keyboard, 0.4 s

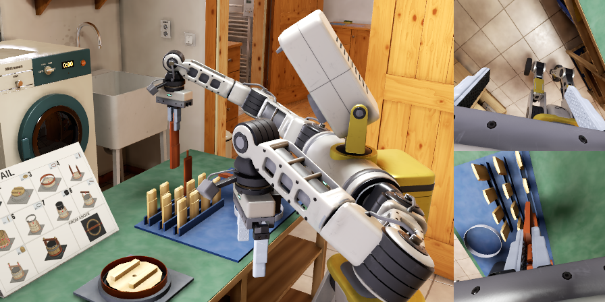R -155 518 1639, 0 100 0, -84 0 55, 9. L 53 488 827, 0 100 0, -19 0 98, 110. Base. Camera 1638, 1 34 94, 100 -2 0

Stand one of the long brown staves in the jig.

R> a16 r13 s76 e13 x9
